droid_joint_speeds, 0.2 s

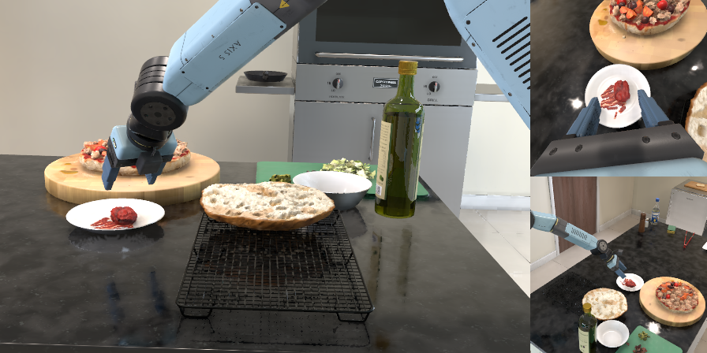R joints -70 34 -14 93 142 -19 62, 627 682 1000, 57 36 -73, 53 -85 0, 66. Camera -386 457 1291, 96 -1 -27, 0 -100 3

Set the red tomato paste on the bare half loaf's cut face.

[0.08, 0.13, 0.07, -0.20, 0.09, -0.22, 0.07, 0.30]
